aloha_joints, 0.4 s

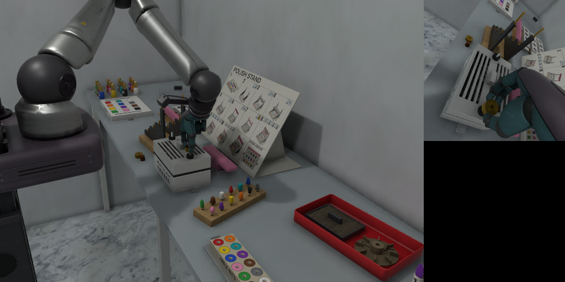R joints -39 60 -61 119 -86 -84 28, 418 52 139, -1 0 -100, 22 98 0, 19, tips 15 28 124, 24 63 125, 6 62 125, -10 43 56, -22 42 51. Torso joints 748. Base. Camera -23 -860 599, 45 80 -40, 87 -49 1
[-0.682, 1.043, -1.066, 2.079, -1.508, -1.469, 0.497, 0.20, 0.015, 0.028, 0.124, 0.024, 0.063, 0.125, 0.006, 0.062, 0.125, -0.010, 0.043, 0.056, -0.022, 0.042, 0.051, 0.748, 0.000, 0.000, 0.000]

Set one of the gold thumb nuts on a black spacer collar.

[-0.669, 1.067, -1.040, 2.074, -1.482, -1.459, 0.478, 0.04, 0.017, 0.045, 0.119, 0.022, 0.053, 0.122, 0.006, 0.056, 0.122, -0.010, 0.043, 0.056, -0.021, 0.041, 0.052, 0.748, 0.000, 0.000, 0.000]
